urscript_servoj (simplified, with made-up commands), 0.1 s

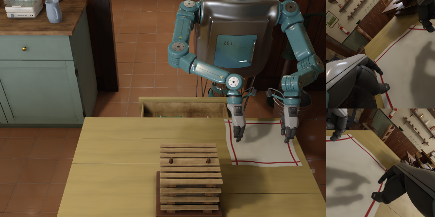R joints 88 17 -88 75 44 -67 68, 651 -64 830, 0 1 -100, 100 -1 0, 18, tips 15 24 124, 16 70 126, 6 44 74. L joints 65 18 -49 79 25 -78 41, 657 133 829, -1 0 -100, -100 1 1, 18, tips 15 -24 124, 16 -70 125, 6 -43 74. Torso joints 229. Base. Camera 1660 -378 1779, -78 1 -62, 1 100 0
right: servoj([1.5328, 0.2960, -1.5435, 1.3148, 0.7716, -1.1757, 1.1903])
right: rq_move(206)
right: set_thumb([0.015, 0.024, 0.124])
right: set_index([0.016, 0.070, 0.126])
right: set_middle([0.006, 0.044, 0.074])
left: servoj([1.1279, 0.3192, -0.8514, 1.3827, 0.4381, -1.3610, 0.7097])
left: rq_move(207)
left: set_thumb([0.015, -0.024, 0.124])
left: set_index([0.016, -0.070, 0.125])
left: set_middle([0.006, -0.043, 0.074])
set_torso([0.229])
set_base([0.000, 0.000, 0.0000])

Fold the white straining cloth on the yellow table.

right: servoj([1.5169, 0.2912, -1.5475, 1.3010, 0.7565, -1.1598, 1.1932])
right: set_thumb([0.015, 0.024, 0.125])
left: servoj([1.1169, 0.3155, -0.8553, 1.3708, 0.4284, -1.3409, 0.7115])
left: rq_move(205)
left: set_thumb([0.015, -0.023, 0.124])
left: set_middle([0.006, -0.044, 0.074])
